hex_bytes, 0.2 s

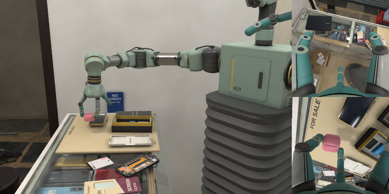R -234 454 1246, -5 100 5, 100 5 0, 104, tips 0 -57 150, 98 56 127, -9 6 148. L 277 81 601, -75 65 -16, -53 -43 73, 142, tips 0 82 147, 71 -41 147, -71 -41 147. Base. Camera 552, 0 29 96, 100 0 0

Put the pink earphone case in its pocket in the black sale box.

8518E17E481C8124EC5FD800800800800800800800800800800800800800800800000800800800800800800800800800800800800
